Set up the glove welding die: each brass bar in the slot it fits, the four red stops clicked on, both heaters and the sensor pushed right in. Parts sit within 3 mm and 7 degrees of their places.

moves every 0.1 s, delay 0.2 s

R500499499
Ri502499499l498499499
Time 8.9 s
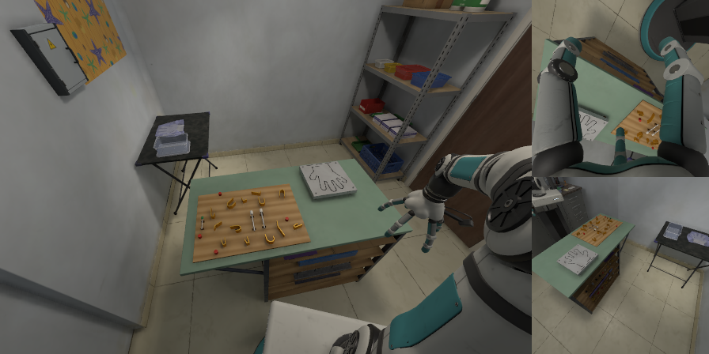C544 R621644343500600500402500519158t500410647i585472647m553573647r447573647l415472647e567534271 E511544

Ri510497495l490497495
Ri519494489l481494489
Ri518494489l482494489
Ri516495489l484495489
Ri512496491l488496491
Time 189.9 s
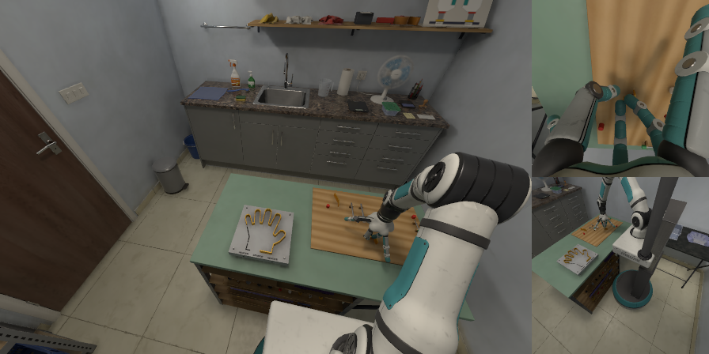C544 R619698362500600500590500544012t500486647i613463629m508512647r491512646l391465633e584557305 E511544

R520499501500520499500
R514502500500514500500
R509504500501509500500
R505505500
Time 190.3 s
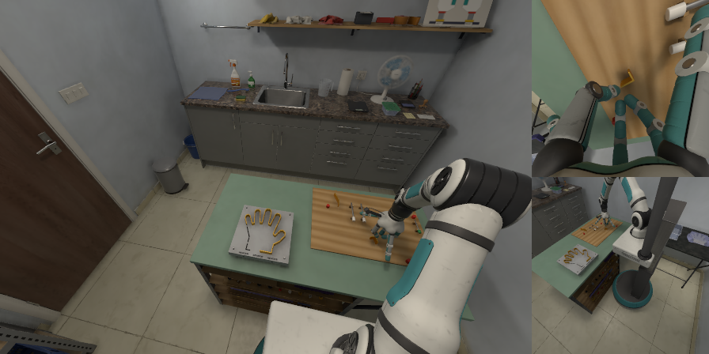C544 R630698363500600500600500510012t500486647i613463629m508512647r491512646l391465633e589561306 E511544

R502505500500502499500
R500503499
R499500499500500500500
hold
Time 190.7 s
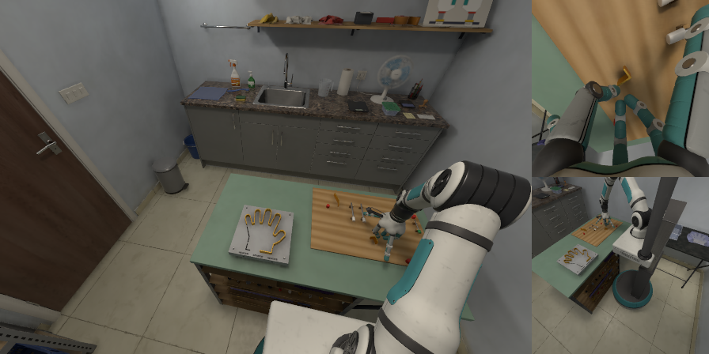C544 R631701364500600500600500503012t500486647i613463629m508512647r491512646l391465633e591563307 E511544

R500499499
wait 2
R500500500
R500502500
R500509500500499500500
R501516500
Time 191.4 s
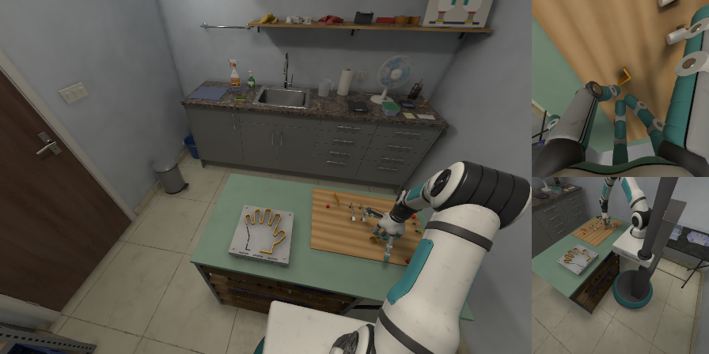C544 R631701364500600500600500503012t500486647i613463629m508512647r491512646l391465633e591564307 E511544

R501520500
R500519500
R499513499
R499507499t500502500m499498499r501499500
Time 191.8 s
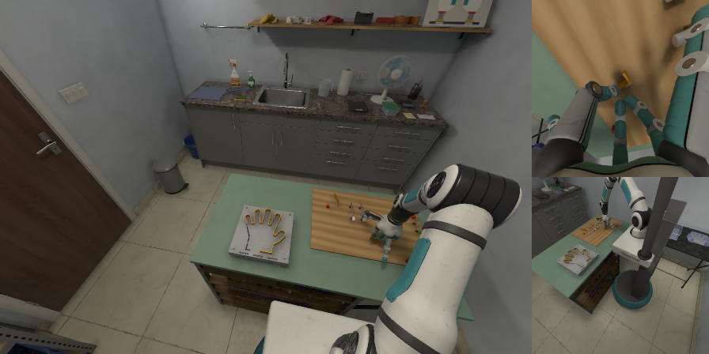C544 R632708364500600500600500504012t500486647i613463629m508512647r491512646l391465633e593568310 E511544

R500503499t500505500m497495499r503496500
Rm497495500
Rt500505500m497496500r503496500
Rt500505500m496495501r504496500
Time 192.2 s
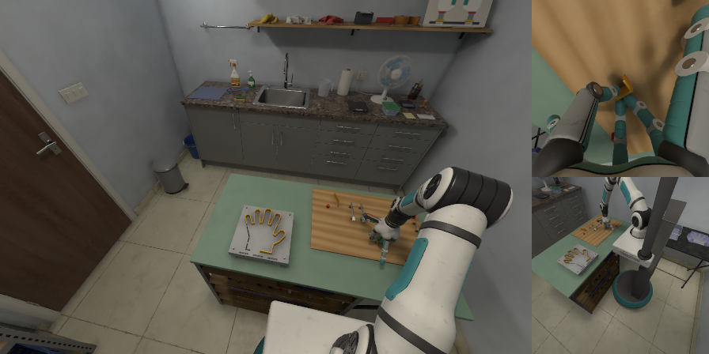C544 R632712364500600500600500504010t500488647i613463629m507510647r492511647l391465633e594571311 E511544

Rt500500499m499499499r505495501
Rt500502499m497497498
Rt500510494i498501502m493492493r506492493l498499498
Rt500518489i495502504m489486489r510487487l501500500
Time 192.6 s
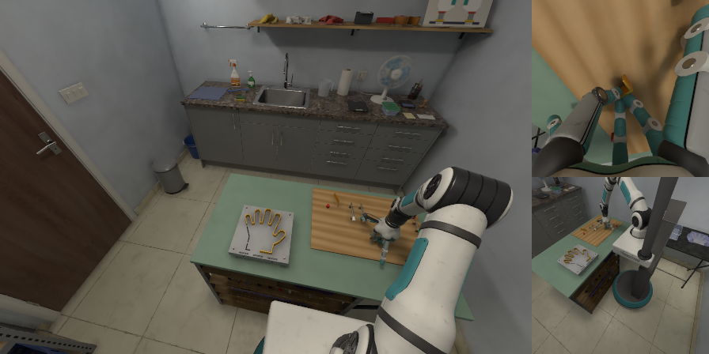C544 R632712364500600500600500504004t500491648i613463629m507508649r493508649l391465633e594570311 E511544

Rt500522484i494502505m486483485r513484483l504501503
R500495499i494502505l505501504
R499490499t500520486i494502505m487483486r513484486l504501503
R499479499i494502505m487482486l502501501
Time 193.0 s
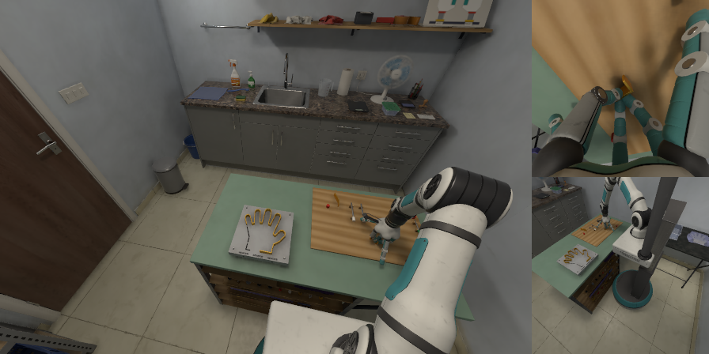C544 R632712364500600500600500504001t500493646i608465633m506507647r494507647l394466636e594571311 E511544

R497471499500498500500i494502504l501501501
R489469499500494500500i494502504
R478473498500488500500i493502504l499499499
R462483498500479500500i493502504m486482485
